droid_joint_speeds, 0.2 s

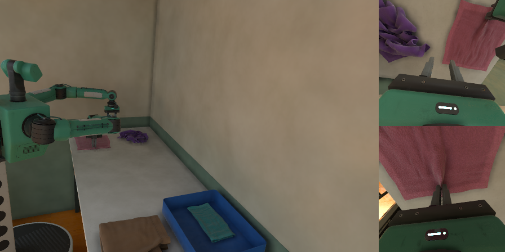R joints 84 2 -101 80 -94 77 15, 564 106 20, 0 1 -100, 90 -45 0, 4. L joints 95 22 -97 59 97 -88 -77, 759 172 165, -1 0 -100, -91 41 0, 40. Torso joints 594. Base. Camera -458 -1585 889, 74 59 -32, 65 -76 11

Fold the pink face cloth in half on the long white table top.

[0.03, 0.25, -0.03, 0.37, -0.05, -0.02, 0.12, 1.00, -0.04, 0.30, 0.00, 0.54, -0.07, 0.07, 0.24, 0.64, 0.000, 0.000, 0.000, 0.00]
